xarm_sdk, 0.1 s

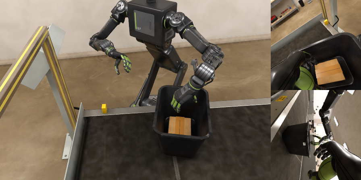R 427 97 260, 61 58 -53, -47 81 34, 46, tips 15 17 124, 21 77 125, 4 77 125, -12 78 122, -27 80 109. L 443 515 249, -26 9 -96, -66 71 24, 70, tips 15 2 124, 21 -81 125, 4 -84 125, -13 -82 122, -27 -87 109. Camera 1167 871 1012, -56 -52 -64, -64 76 -6
right.set_servo_cartesian([427.5, 97.2, 259.9, 147.2, 50.5, -176.6])
right.set_gripper_position(404)
right.move_thumb(15.1, 16.6, 124.3)
right.move_index(21.0, 77.2, 125.2)
right.move_middle(4.1, 77.2, 125.0)
right.move_ring(-12.4, 77.9, 121.8)
right.move_little(-27.5, 79.9, 109.1)
left.set_servo_cartesian([443.2, 515.1, 249.2, 165.7, -7.2, -135.0])
left.set_gripper_position(620)
left.move_thumb(14.7, 2.4, 124.3)
left.move_index(20.8, -81.4, 125.4)
left.move_middle(4.5, -83.7, 125.3)
left.move_ring(-12.7, -82.3, 121.6)
left.move_little(-27.0, -86.6, 109.1)

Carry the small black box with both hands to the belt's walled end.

right.set_servo_cartesian([427.5, 97.5, 259.9, 147.1, 50.5, -176.6])
right.move_thumb(14.5, 16.5, 123.9)
right.move_index(21.0, 77.1, 125.0)
right.move_middle(4.0, 77.0, 125.0)
right.move_ring(-12.5, 77.7, 121.8)
right.move_little(-27.4, 79.7, 109.1)
left.set_servo_cartesian([442.2, 521.9, 251.9, 162.5, -7.4, -126.0])
left.set_gripper_position(484)
left.move_thumb(14.7, -9.5, 124.3)
left.move_index(20.8, -77.4, 125.4)
left.move_middle(4.5, -78.7, 125.3)
left.move_ring(-12.7, -78.3, 121.6)
left.move_little(-27.0, -81.6, 109.1)
